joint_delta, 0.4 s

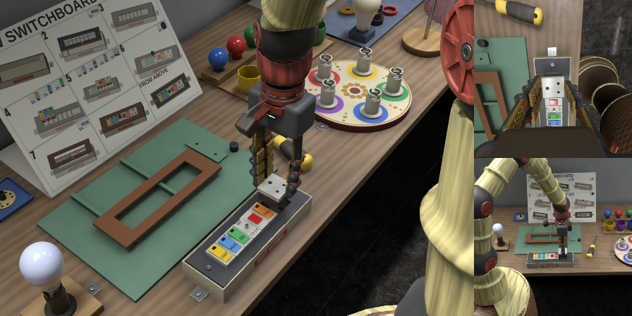R joints 33 11 41 99 1 28 50, 434 -263 879, 0 1 -100, -100 -10 0, 43. Torso joints 248. Camera 27 243 1533, 51 -52 -68, -72 -69 -1

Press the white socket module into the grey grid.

R500502502499494494513491
